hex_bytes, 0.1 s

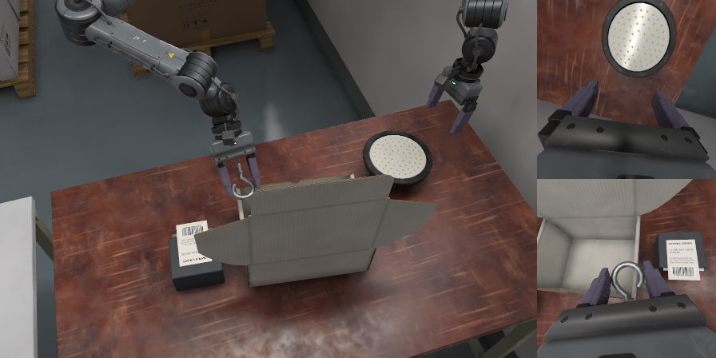R -64 919 648, 24 74 -62, -93 0 -36, 58. L 450 908 863, -13 98 -13, -39 7 92, 94. Base. Camera 1102, 0 81 59, 100 0 0

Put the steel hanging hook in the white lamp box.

89073088C7F67FD80B934800800800800800800000800800800
